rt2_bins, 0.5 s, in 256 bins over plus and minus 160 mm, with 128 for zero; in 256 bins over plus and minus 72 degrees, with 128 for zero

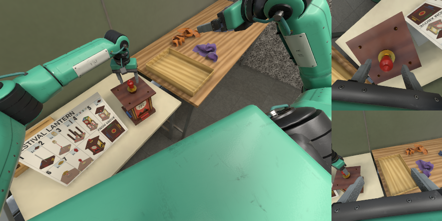R 469 -400 593, 85 0 -53, 14 -97 22, 110. L 650 -101 297, 1 0 -100, 40 92 0, 70. Base. Camera 117 -36 800, 47 -25 -84, -46 -89 0

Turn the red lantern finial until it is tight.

0 128 128 128 128 128 128 0 85 155 170 128 128 128 94 128 128 128
